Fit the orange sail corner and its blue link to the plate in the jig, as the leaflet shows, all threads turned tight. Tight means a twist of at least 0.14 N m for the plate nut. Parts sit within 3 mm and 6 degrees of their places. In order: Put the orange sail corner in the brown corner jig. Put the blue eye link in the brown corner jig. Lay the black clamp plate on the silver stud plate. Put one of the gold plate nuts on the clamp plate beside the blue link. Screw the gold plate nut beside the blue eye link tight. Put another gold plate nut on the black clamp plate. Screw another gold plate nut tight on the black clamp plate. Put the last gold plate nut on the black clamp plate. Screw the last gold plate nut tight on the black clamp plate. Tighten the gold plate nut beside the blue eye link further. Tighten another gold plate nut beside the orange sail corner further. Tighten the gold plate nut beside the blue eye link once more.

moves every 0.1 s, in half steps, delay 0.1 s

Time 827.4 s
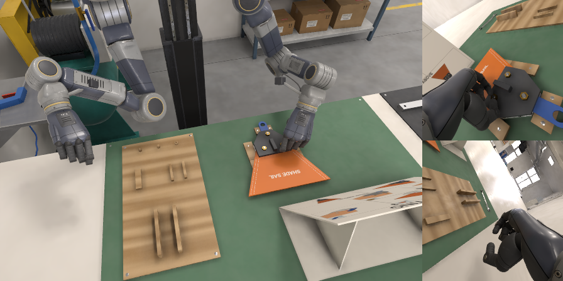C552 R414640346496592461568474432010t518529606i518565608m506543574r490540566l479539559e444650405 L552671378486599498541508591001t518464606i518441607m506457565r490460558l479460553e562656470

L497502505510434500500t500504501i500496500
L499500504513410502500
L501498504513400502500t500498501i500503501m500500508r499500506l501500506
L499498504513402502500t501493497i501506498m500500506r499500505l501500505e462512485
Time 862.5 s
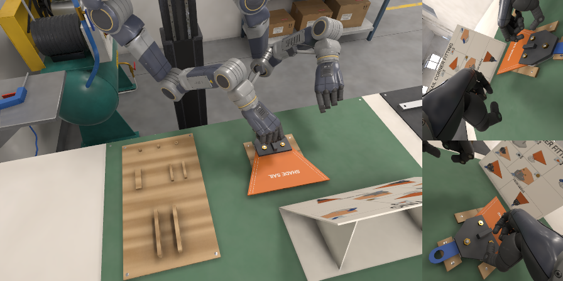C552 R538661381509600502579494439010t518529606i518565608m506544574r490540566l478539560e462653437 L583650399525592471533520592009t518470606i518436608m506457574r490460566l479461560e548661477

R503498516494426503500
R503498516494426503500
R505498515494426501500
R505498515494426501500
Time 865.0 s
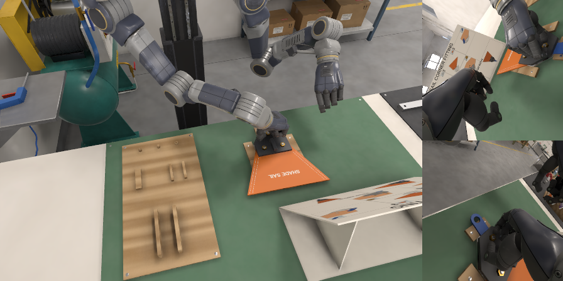C552 R541671390500600500583500556007t518532606i518563607m506543574r490540566l479539559e469644420 L583650399525592471533520592009t518470606i518436608m506457574r490460566l479461560e548661477

Ri501496500
Rt500502500i500498500
Rt500502500i499501500
Rt500502498i500495498m500500499
Rt501510493i502487493m500500497r500500498l500500498
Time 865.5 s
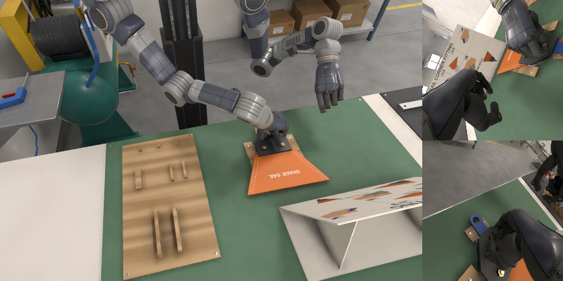C552 R542671390500600500583500555001t518535606i518560608m506543574r490540566l479539559e469644421 L584650399525592471533520592009t518470606i518436608m506457574r490460566l479461560e548661477

Rt502517488i504480487r500500497
R496500501500504498500t503519488i505481487m500500497l500500497
R496500501500522498500t503520488i505480487m500500497r500500497
R496500501500540500500m500500497r500500497l501500498
R496500501500548500500m500500497l501501498
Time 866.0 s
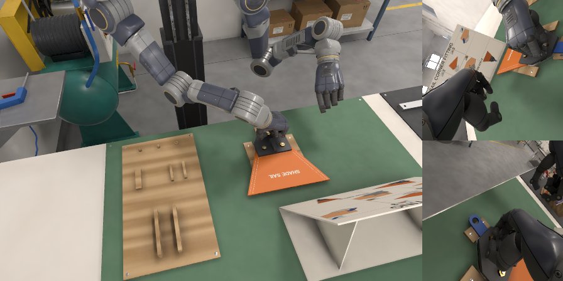C552 R542671390500600500589500546001t516535606i518559608m506544570r490540562l479540556e467647424 L584650399525592471533520592009t518470606i518436608m506457574r490460566l479461560e548661477

R496500499500552500500i505479486m500500497r500500497l500501498e484524536
R496500499500552500500
R495500497498548500500t506520487m500500497r500501497l500500498
R495500497500532500500
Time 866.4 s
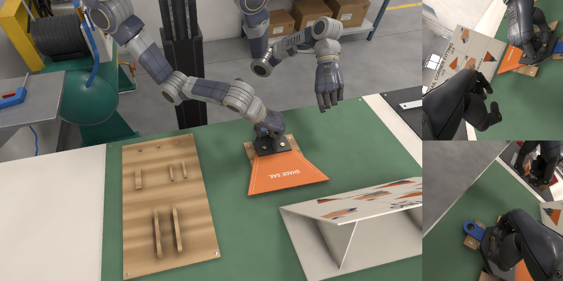C552 R542671391500600500599500510001t513535606i518559608m506544567r490540559l479540554e463652431 L584650399525592471533521592009t518470606i518436608m506457574r490460566l479461560e548661477

Rm500500497l500501498
Rt508520486m500501498r499501498
hold
Rt507516491i503484490r500501499
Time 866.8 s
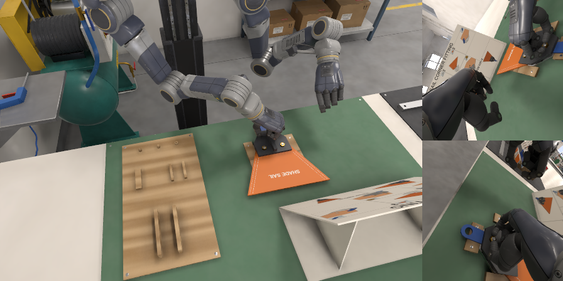C552 R542671391500600501600500502001t513535606i518559608m506544563r490542557l478541552e463652431 L584650399525592471533520592009t518470606i518436608m506457574r490460566l479461560e548661478

Rt502506497i501494497r500500501
Rt500499500i500501500m500499501r501499501
Rt499498500i499502500
Rt499496501i499504500
Rt499495500i499504500
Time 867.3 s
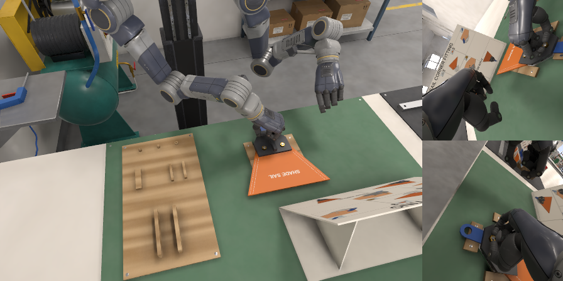C552 R541671390500600501600500501002t513535606i519560608m506544564r491541557l478541552e462652431 L584650398525592471533520592009t518470606i518436608m506457574r490460566l479461560e548661477

Rt500497500i500504500
hold
Ri500502501
hold
